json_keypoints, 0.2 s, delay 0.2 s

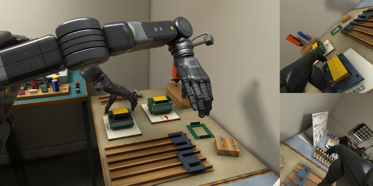R 631 -308 240, 0 -9 -100, 2 -100 9, 96, tips 16 -24 117, 21 94 125, 4 98 125, -13 117 116, -28 112 97. L 483 37 59, 8 2 -100, -100 3 -8, 96, tips 16 25 117, 20 -93 126, 5 -98 126, -13 -117 116, -28 -112 97. Base. Camera 321 -784 529, 26 87 -42, 96 -28 0
{"right": {"points": [630.7, -298.0, 359.3, 629.3, -250.6, 234.8, 631.7, -366.1, 244.7], "thumb": [15.5, -23.8, 117.2], "index": [21.1, 93.5, 125.5], "middle": [4.4, 98.2, 125.4], "ring": [-12.6, 117.1, 115.5], "little": [-28.0, 111.9, 96.9]}, "left": {"points": [473.8, 34.4, 178.8, 425.3, 38.7, 54.7, 540.9, 34.9, 63.6], "thumb": [15.8, 24.7, 117.0], "index": [20.4, -92.7, 125.6], "middle": [4.6, -97.9, 125.9], "ring": [-12.6, -117.0, 115.8], "little": [-28.0, -112.2, 96.6]}, "base": [0.0, 0.0, 0.000]}

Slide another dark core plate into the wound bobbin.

{"right": {"points": [630.7, -298.6, 359.2, 629.5, -251.1, 234.6, 631.8, -366.7, 244.6], "index": [21.0, 93.7, 125.5], "ring": [-12.6, 117.1, 115.1], "little": [-28.3, 113.5, 96.4]}, "left": {"points": [473.6, 56.9, 180.9, 419.7, 59.1, 59.1, 535.6, 57.4, 63.0], "index": [20.4, -93.0, 125.5], "middle": [4.7, -98.2, 126.3], "little": [-28.1, -114.0, 96.0]}}
